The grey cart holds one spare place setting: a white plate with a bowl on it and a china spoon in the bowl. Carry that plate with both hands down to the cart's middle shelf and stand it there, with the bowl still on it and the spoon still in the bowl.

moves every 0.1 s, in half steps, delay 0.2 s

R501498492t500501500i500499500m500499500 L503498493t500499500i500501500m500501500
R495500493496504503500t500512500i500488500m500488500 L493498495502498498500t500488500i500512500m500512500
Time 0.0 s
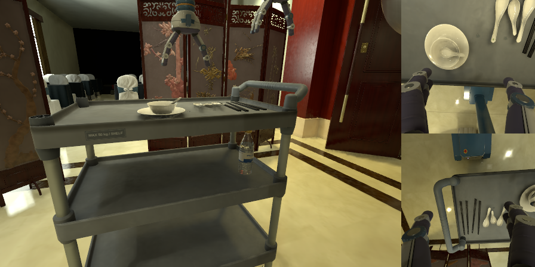C517 R564464439500600501404501471126t500425646i512574647m488574647e601392361 L488491424500600500595500531126t500575645i512426647m488426647e513402347

R493512495489516504500 L482506489505496493500i500512500m500512500
R491524496481528506500t500511499i500489499m500489499 L470514483506494489500t500489500i500511500m500511500
R491534494476538504500t500507499i500490499m500490499 L466516480506492487500t500493499i500511499m500511499
R488544490474546505500t500506500i500489500m500489500 L461518477507490484500t500494500i500511500m500511500
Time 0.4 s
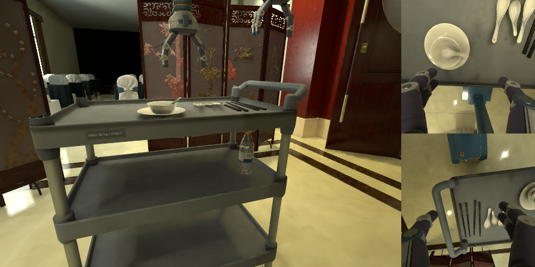C517 R563465439498600495402497479109t500436646i512563647m488563647e601393363 L486492423504600502595496532110t500564646i512437647m488437647e511402346

R485550485472556503500t500506500i500488500m500488500 L459520475509490482500t500494500i500511500m500511500
R481552477472560501500t500506500i500488500m500488500 L454520472509488480500t500494500i500512500m500512500
R478556471471562499500t500507500i500488500m500488500 L449522469509488480500t500493500i500512500m500512500
R476558470471562499500t500508500i500488500m500488500 L445526467510486480500t500492500i500512500m500512500
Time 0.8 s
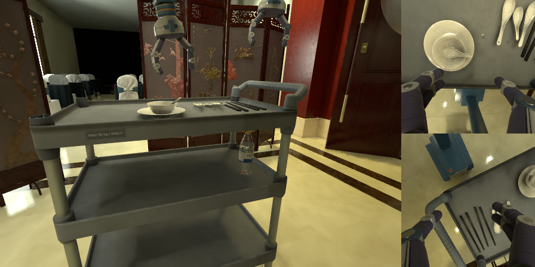C517 R559473438491597479401494515089t500444646i512550647m488550647e602402373 L478496420515599508591483538091t500557646i512449647m488449647e501403343

R472556469471562497500t500509500i500488500m500488500 L445528466510486480500t500491500i500512500m500512500
R472554469473562497500t500509500i500488500m500488500 L444528464512484479500t500491500i500512500m500512500
R469558467471564495500t500509500i500488500m500488500 L444530462512484479500t500491500i500512500m500512500
R469558467468564494500t500509500i500488500m500488500 L446532459514482479500t500491500i500512500m500512500
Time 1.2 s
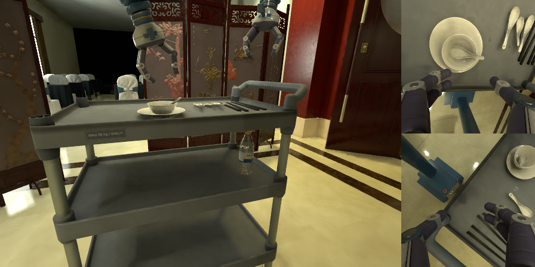C517 R552483436480593469418501557066t500453646i512536647m488536647e602410378 L467502415529594517583466544067t500548646i512463647m488463647e487407337

R468560469466562494500t500511500i500488500m500488500 L448534459514482479500t500489500i500512500m500512500
R470560469464558494500t500512500i500488500m500488500 L453536456514482479500t500488500i500512500m500512500
R470562469462560495500t500512500i500495500m500495500 L457540453514482479500t500488500i500505500m500505500
R470558471462558495500t500512500i500495500m500495500 L462540458515480481500t500487500i500506500m500506500
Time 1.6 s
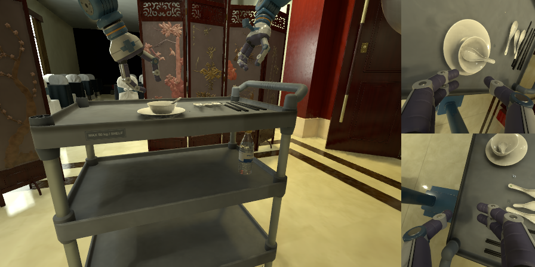C517 R543493434467587463451518585041t500464646i512522647m488522647e600417381 L457509408541586531571449549042t500536646i512477647m488477647e475414329

R468558471462558493500t500513500i500497500m500497500 L466540462513480481500t500487500
R466558472462560491500t500504499i500496499m500496499 L474538470512482486500t500496499i500504499m500504499
R467556474464560490500t500514495i500487496m500487496 L482534481510486490500t500486495i500513496m500513496
R471550473466554492500t500505498i500496499m500496499 L490530490507490493500t500495498i500504499m500504499
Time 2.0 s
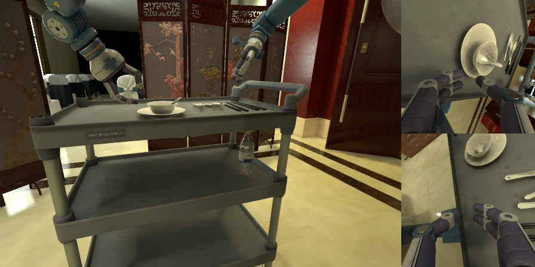C517 R533503433453579460489540591020t500479646i512516647m488516647e599427385 L449518402548575545555434551020t500521646i512484647m488484647e465423321

R475542474470548493500t500514495i500491497m500491497 L495526497503492495500t500486495i500509497m500509497
R481534475475538495500t500498503i500506502m500506502 L501518504t500502503i500494502m500494502
R487530474479530494500 L503510504500498500500t500503503
R497522474485520495500 L502504500
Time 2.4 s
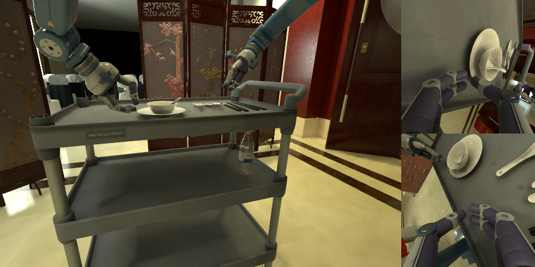C517 R524510433442573464524557579001t500489642i512508644m488508644e597433385 L447524402549571551549429551002t500511642i512492644m488492644e463430321

R507516472
Rt500499500
R517512468 L501494492
hold
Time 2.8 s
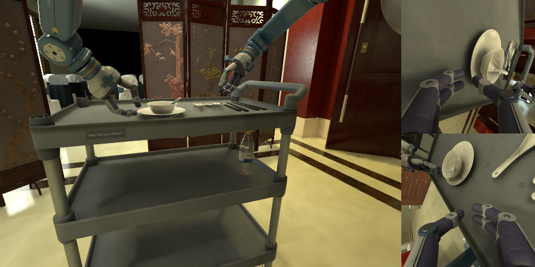C517 R521512434439572467533561572013t500484646i512515646m488515646e596436385 L448526403549571551549429551013t500515646i512485647m488485647e464432324

hold
hold
R518512466 L500494490
hold
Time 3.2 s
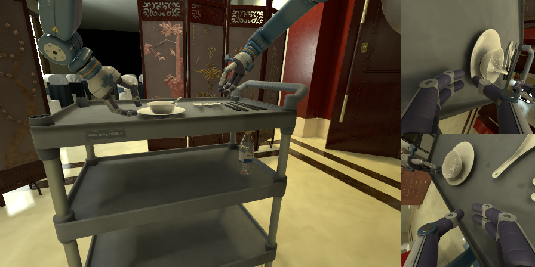C517 R521512434439572467533561572013t500484645i512515646m488515646e596435385 L448526403549571551549429551013t500516646i512485647m488485647e464432324

hold
hold
hold
R509520470489508498500 L502510510
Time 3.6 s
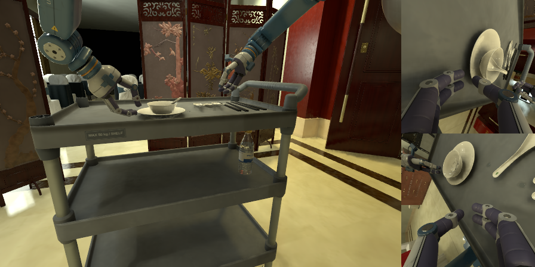C517 R521512434439572467533561572013t500484645i512515646m488515646e596434385 L448526403549571551549429551013t500516646i512485647m488485647e464431323

R501526471485518497500 L505522528
R495530472483524495500 L510526531500498500500
R491530475480526493500 L511520524t500499500i500501500m500501500
R491528475481526495500 L509512515t500496498i500503499m500503499
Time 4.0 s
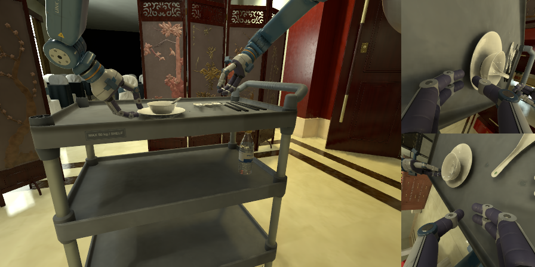C517 R519513434437571469539564567014t500484645i512515646m488515646e596435385 L448529407549571551549429551013t500516646i512485647m488485647e466435327

R493524475483526495500 L506506509t500497500i500503500m500503500
R497522474485522497500 L505502507t500493497i500505498m500505498
R498518478487518496500 L505500505t500487494i500510496m500510496
R502514479489510498500 Lt500483492i500513495m500513495
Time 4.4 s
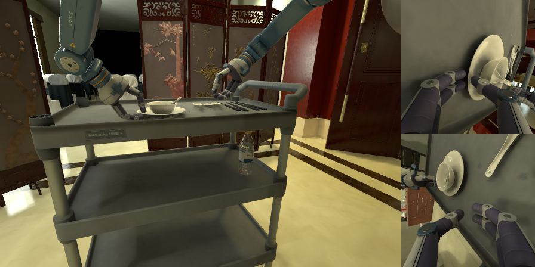C517 R515517434433570474551569551014t500484645i512515646m488515646e594437384 L450532412549570551548429551007t500513645i512488646m488488646e468440332

R508510478 Lt500488495i500509497m500509497
Lt500494498i500505499m500504499
L501498492t500492497i500507498m500506498
Lt500482490i500515493m500514493
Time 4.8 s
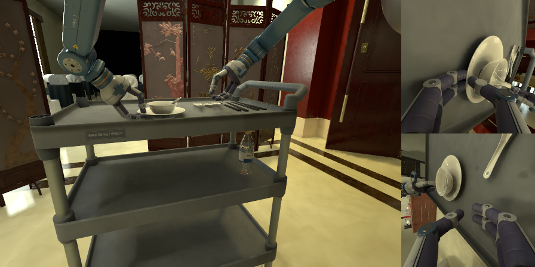C517 R514518434432569476555570546014t500484645i512515646m488515646e594438384 L450532413549570552548429551000t500507643i512492645m488492645e469441334

Lt500474483i500521488m500520489
hold
Lt500474483i500522488m500521489
hold
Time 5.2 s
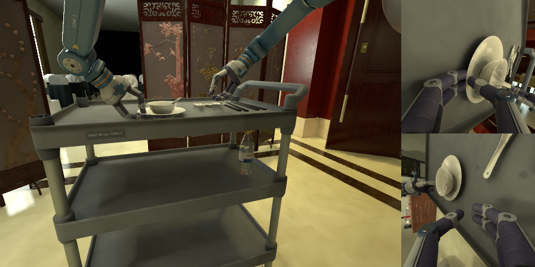C517 R514518434432569476555570546014t500484645i512515646m488515646e594438384 L450532413549570552548429551000t500507643i512493645m488493644e469441334

Lt500475484
R511510473
R507514474491506498500 L509498492
R503518475489514496500 L519498492500496502500
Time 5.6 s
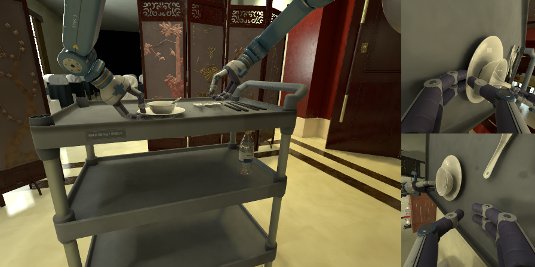C517 R514518434432569476555570546014t500484645i512515646m488515646e594438384 L450532413549570552548429551000t500506642i512493645m488493644e469441334

R500522476487518496500 L531498494500494502500
R498522478485520497500 L539498493500492502500
R496522478485520497500 L548498493498488500500
R496522480486520499500 L550498493498484500500
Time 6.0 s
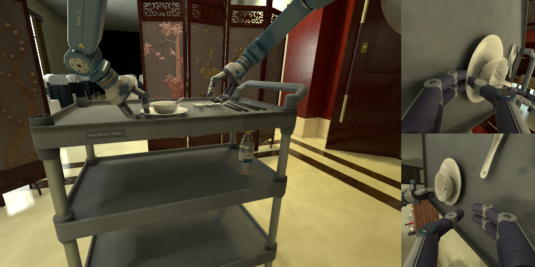C517 R512521434431569479560571536014t500484645i512515646m488515646e593439383 L455532414547570553547429552000t500506642i512493645m488493644e469437333

R496522480487520498500 L547500491500482500500
R498524480487518498500 L543500490500482500500
R500524480489516498500 L535500489500484500500
R502524479492512499500 L529500493500486500500
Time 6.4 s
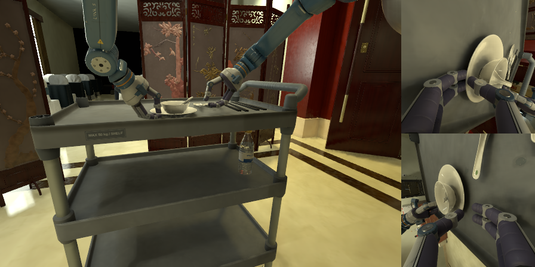C517 R509525435429568483565573521014t500484645i512515646m488515646e592442383 L464532413541570558541429557000t500506642i512493645m488493644e470429332

R507518480 L521500492500490502500
R507514480498502500500 L515500493500492502500
R509506480498502500500
hold
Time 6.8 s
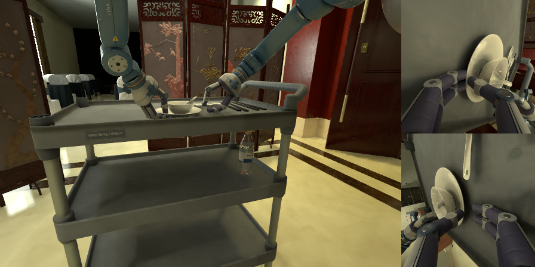C517 R508530435428568486567573513014t500484645i512515646m488515646e591445383 L470532413535571561536429561000t500506642i512493645m488493644e471424330

hold
hold
hold
hold
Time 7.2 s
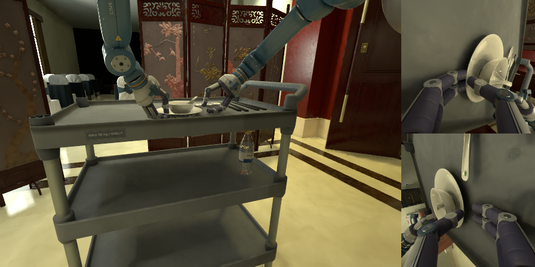C517 R508530435428568487567573512014t500484645i512515646m488515646e591446383 L470532413535571562535429561000t500507642i512493645m488493644e471423330

hold
R510500480
hold
hold
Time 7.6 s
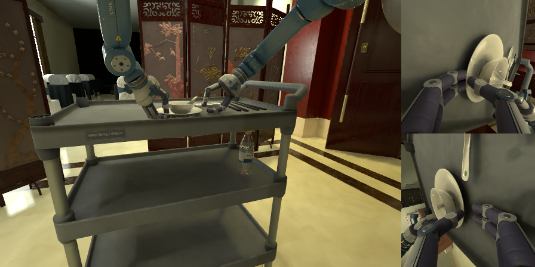C517 R508530435428568487567573513014t500484645i512515646m488515646e591446383 L470532413535571562535429561000t500507642i512493645m488493644e471423330

hold
R510504478 L528500495500486500500
R512508477496498499500t500501500 L553500492500474500500
R514508477t500504498i500497499m500497499 L553500490500476500500
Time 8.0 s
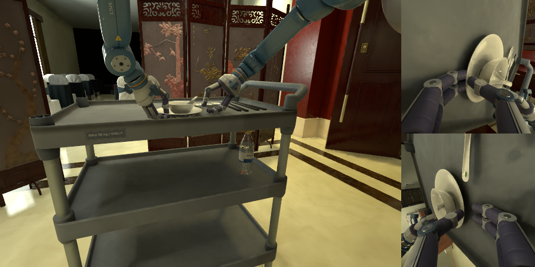C517 R508530435428568487567573513014t500484645i512515646m488515646e591446383 L471532413534570562534429561000t500506642i512493645m488493644e471423330

R514506477t500503500i500497500m500497500 L537500491500484500500
R512506475t500508497i500494498m500494498 L525500493500488500500
R509506474t500516493i500488495m500487495 L519500494500490500500
Rt500522488i500483492m500483492
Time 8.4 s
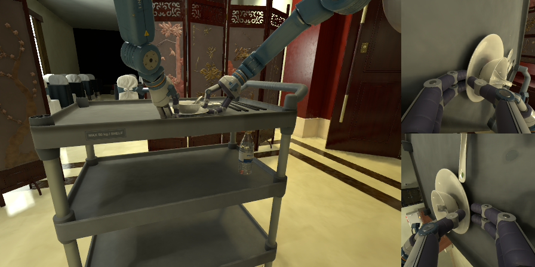C517 R508532436428568486567573513008t500487645i512512646m488512646e591449383 L480532412525571566524429566000t500506642i512493645m488493645e475418332

Rt500514493i500488495m500488495 L507500497
Rt500507497i500492497m500492497
Rt500514493i500486494m500486494
Rt500522486i500479489m500479489
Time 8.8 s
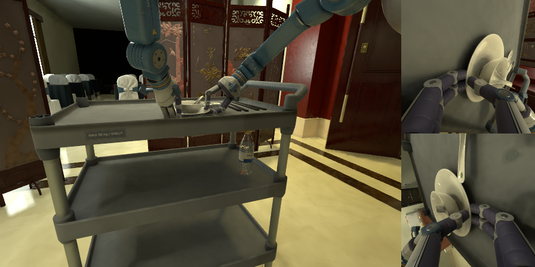C517 R508532436428568486567573513000t500494642i512509644m488508645e592449383 L482532412522571567522430567000t500506642i512492645m488493645e476417333

Rt500523485
Rt500523485i500478489m500478489
Lt500476485i500523487
hold
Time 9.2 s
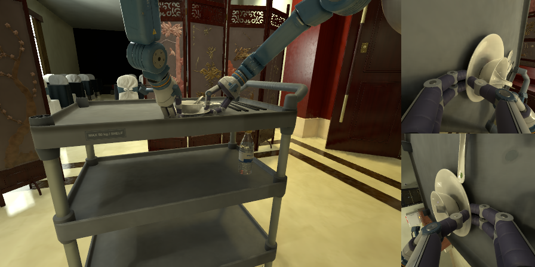C517 R508532436428568486567573513000t500495642i512508644m488508644e592449383 L482532412522571567522429567000t500506642i512493645m488493645e476417333

R511500473
R509500474502498502500 L501500496503502506500
R510498476509496502500 L503498495504504511500
R508492476513494504500 L503496495505506515500
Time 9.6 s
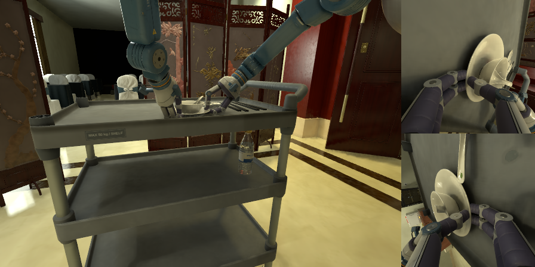C517 R508532436428568486567573513000t500495642i512508645m488508645e592449383 L482532412522571567522429567000t500507642i512493645m488493645e476417333

R506488479513494504500 L503490495507506515500
R509480480509496502500 L505484495506504511500
R511474482505498503500i500477487 L507476497
R517466483501498504500 L513468495504502501500
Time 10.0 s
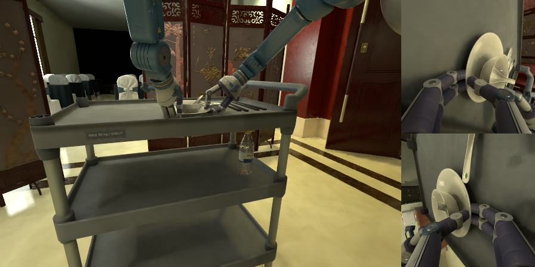C517 R508531436427568490565573521000t500495642i512509645m488507644e591445382 L482532412518571568531430564000t500506642i512491645m488494644e477416333

R525460483499498506500 L524460496i500525485
R537456483499500508500 L535456493506502499500
R551450480498500511500 L550450493508504499500
R562446474498502511500 L559448487512506498500
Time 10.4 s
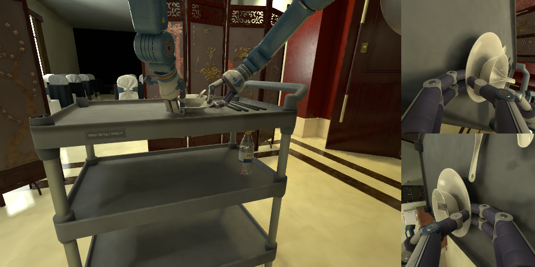C517 R511525436426566491563574522000t500495642i512509645m488507644e591438382 L485526412518570569532429563000t500506642i512491645m488494644e478412331

R565450466498506511500 L559452481512510498500
R563460458498508511500 L556460475511512496500
R562466450498510511500 L553466470511514496500
R559474446500512510500 L550474464511516496500
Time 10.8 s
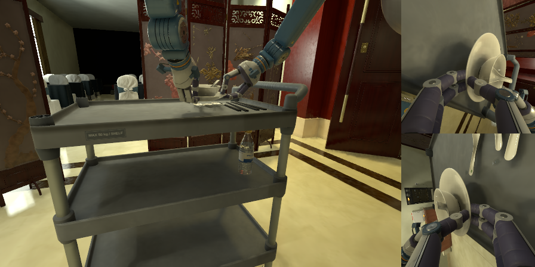C517 R524516432421561493559578519000t500495642i512509645m488507644e595423381 L497516410523565572533425557000t500506642i512491645m488494644e481405329

R560480440500514510500 L550478460513518495500
R557486436499512508500 L547486457511518494500
R555490433499512508500 L546492455511518494500
R552498429499512508500 L544498451511516494500
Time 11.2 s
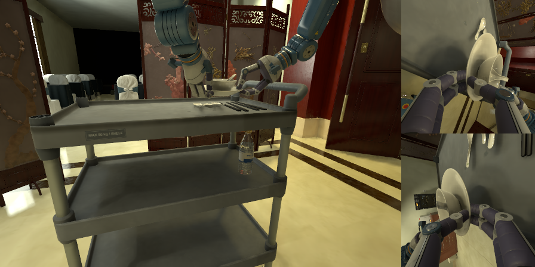C517 R537512423417556501556582513000t500495642i512508645m488507644e598410376 L507512403533559574537420548000t500506642i512492645m488494644e480402325

R550504428499512508500 L543504445509516496500
R545510426499510508500 L540510444507514497500
R543516423499510508500 L538516440507514495500
R538522422499508508500 L535522438507512495500
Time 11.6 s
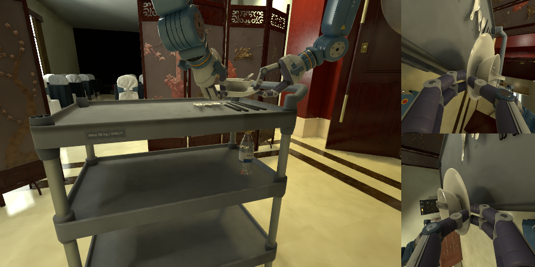C517 R548512411415552510553585508000t500494642i512508645m488507644e600404373 L517512394543554573539416539000t500507643i512492644m488494644e475405321

R534528422499506506500 L531528437507512497500
R530534423499506506500 L529532436506510497500
R527540426499506506500 L527538436504508497500
R522540431501504504500 L523538439504506497500
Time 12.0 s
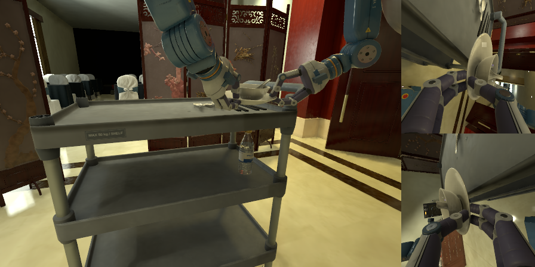C517 R557517397414549515550587504000t500494642i512508645m488507644e598407374 L524517383551549571539414532000t500507643i512492644m488494644e468414318

R519540436501502504500 L520540441504506499500
R514536443 L516536446502504500500
R509534450498502502500 L514534453500504500500
R506530456 L511528461
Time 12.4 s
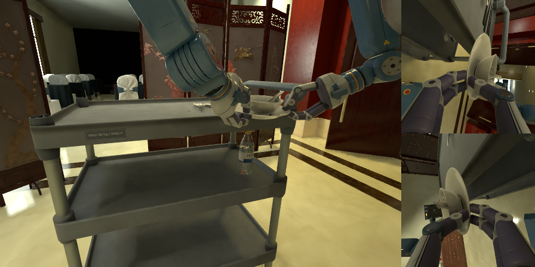C517 R562525385414547519548587503000t500494642i512508645m488507644e594418378 L529525372554547570539412529000t500507643i512492644m488494644e462425316

R505526462 L510524468502504500500
R501518471500500502500 L507516474
hold
hold
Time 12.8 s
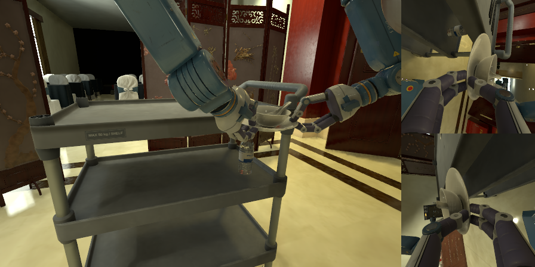C517 R565531378414547520548587502000t500494642i512508644m488507644e592428380 L531531366555547569539412528000t500507643i512492644m488494644e461433319

hold
R495504493 L501502494
R495518493e514516512 L501514494e527506546
R495534493e514534512 L501532496e529522547
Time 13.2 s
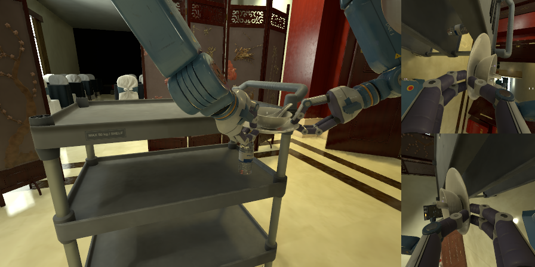C517 R565531377414547520548587502000t500494642i512508644m488507644e591430380 L531532365555547569539412528000t500507643i512492644m488494644e461434319

R495546493e514546512 L501546496e532534553
R495548493e515548514 L501548496e533536555
R495546495e514546512 L501546496e530536549
R495538495e509536504 L501536496e523530534
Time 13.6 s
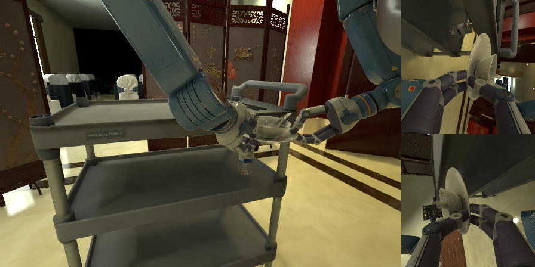C517 R565539377414547520548588502000t500494642i512508644m488507644e592436381 L531540365555547569539412528000t500507643i512492644m488494644e462440321

R495522493e506522499 L501520494e516516521
Le519500525
hold
hold
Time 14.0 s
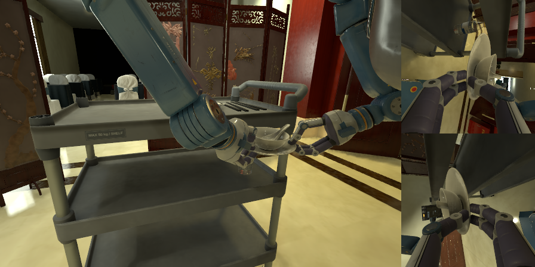C517 R565546377414547520548588502000t500494642i512508644m488507644e592444381 L531546365556547569539412528000t500507643i512492644m488494644e462448320

R495500495 L501498496500500500500
Li500523487
R491506494 L499504496500500500500
R489516494498498500500t500522486i500476487 L497514494498500500500
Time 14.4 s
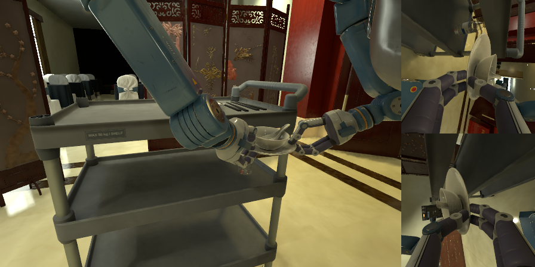C517 R565546377414547520548588502000t500494642i512508644m488507644e592444380 L531546365555547569539412528000t500507643i512492644m488494644e461448319

R486526499 L493524497498498500500
R482534501498496500500 L492532499496496501500
R478542502496496499500 L488540502494496501500
R474544505496496499500 L487544505494496503500
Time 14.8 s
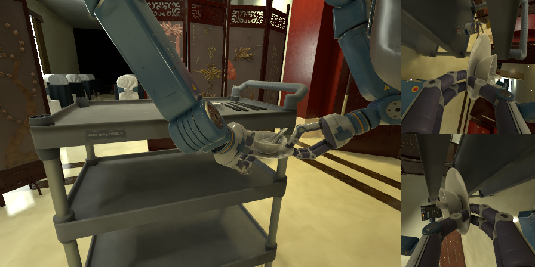C517 R564550377414548519549587501000t500494642i512508644m488507644e591446381 L530550365554548569539413530000t500507643i512492644m488494644e463449323

R471548509498496498500 L481548508496496503500
R468552516497496496500 L478550512494496501500
R462556525497498496500 L472554524494496501500
R457554532 L465554533494496503500
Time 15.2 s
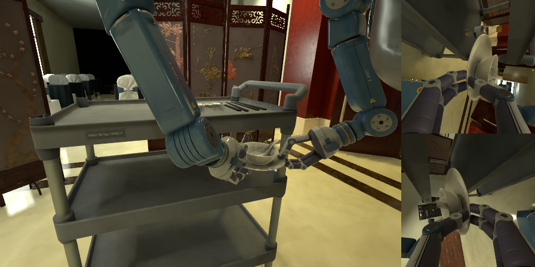C517 R559560380415550516550586500000t500494642i512508645m488507644e592453382 L526560367551552568539415535000t500507643i512492644m488494644e467454331

R454552539498500498500 L463552541496498503500
R453546543 L460546546496500503500
R452542548499500496500 L459544550496500503500
R450540548 L457542553497500505500
